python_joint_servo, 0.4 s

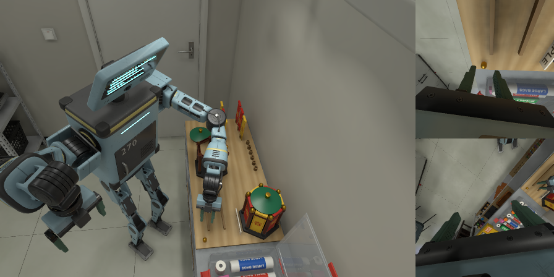R joints 165 52 -132 75 -58 115 -165, 378 -453 593, 0 0 -100, 0 100 0, 110. L joints 90 12 -105 77 86 -50 1, 510 -27 110, 15 -33 -93, 90 43 0, 38. Torso joints 516. Base. Camera 801 -552 1273, -36 60 -72, 83 55 4
right.servo_j([2.881, 0.904, -2.297, 1.305, -1.019, 2.012, -2.873])
right.gripper.move(0.110)
left.servo_j([1.566, 0.218, -1.839, 1.339, 1.496, -0.873, 0.024])
left.gripper.move(0.038)
torso.move(0.516)
base.move(0.000, 0.000, 0.000)

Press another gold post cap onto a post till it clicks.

right.servo_j([2.879, 0.903, -2.297, 1.305, -1.017, 2.012, -2.872])
left.servo_j([1.464, -0.040, -1.827, 0.916, 1.583, -0.888, -0.166])
